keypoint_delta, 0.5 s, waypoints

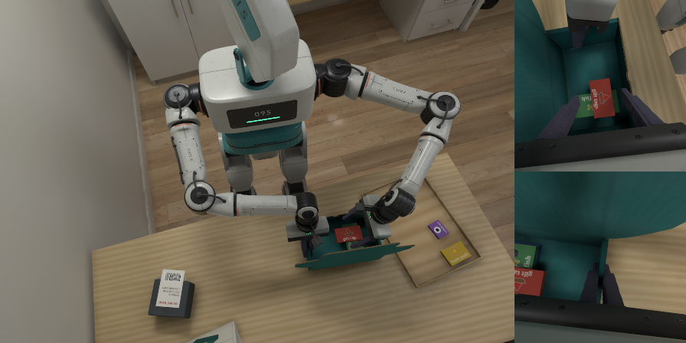R 88 1138 228, 5 94 -33, -99 0 -14, 9. L 235 1101 289, -34 94 -5, -13 0 99, 88. Base. Camera 1174, -7 90 43, 100 7 0

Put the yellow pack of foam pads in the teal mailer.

R498503501492498496508498498 L567450520478500472534500488 B500500500
